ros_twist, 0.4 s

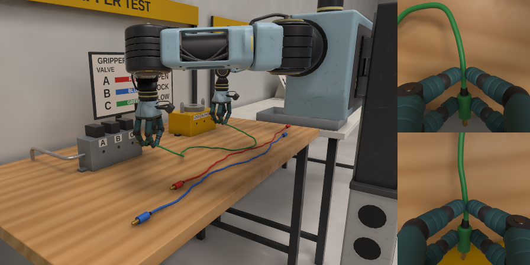R 530 -277 69, -1 0 -100, 15 99 0, 0, tips 19 -5 132, 19 10 132, -19 13 131, -19 -12 130. L 517 182 79, -1 1 -100, -17 99 1, 1, tips 19 8 132, 19 -9 132, -19 -12 131, -19 14 130. Base. Camera -142 835 342, 56 -79 -25, -81 -58 0

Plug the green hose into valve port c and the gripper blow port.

right_twist: {linear: {x: 0.020, y: -0.002, z: -0.016}, angular: {x: -0.01, y: 0.01, z: 0.34}}
right_gripper: {position: 0.000}
right_thumb: {thumb_x: 0.000, thumb_y: 0.000, thumb_z: 0.000}
right_index: {index_x: 0.000, index_y: 0.000, index_z: 0.000}
right_middle: {middle_x: 0.000, middle_y: 0.000, middle_z: 0.000}
right_ring: {ring_x: 0.000, ring_y: 0.000, ring_z: 0.000}
left_twist: {linear: {x: 0.043, y: -0.013, z: -0.031}, angular: {x: -0.01, y: -0.01, z: -0.34}}
left_gripper: {position: 0.000}
left_thumb: {thumb_x: 0.000, thumb_y: 0.000, thumb_z: 0.000}
left_index: {index_x: 0.000, index_y: 0.000, index_z: 0.000}
left_middle: {middle_x: 0.000, middle_y: 0.000, middle_z: 0.000}
left_ring: {ring_x: 0.000, ring_y: 0.000, ring_z: 0.000}
cmd_vel: {linear: {x: 0.000, y: 0.000}, angular: {z: 0.000}}
